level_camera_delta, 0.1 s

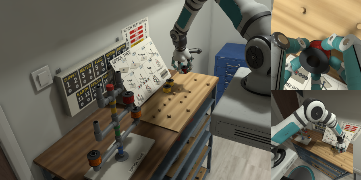R 223 638 1307, 15 95 27, -89 25 -37, 43, tips 0 -30 146, 27 -9 146, 18 24 146, -17 24 146, -28 -9 146. Base. Camera 767, -5 50 86, 100 10 0

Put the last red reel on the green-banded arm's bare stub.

R481484450499500500485t500509496i485505493m490487493r509489494l516504493 B500500500
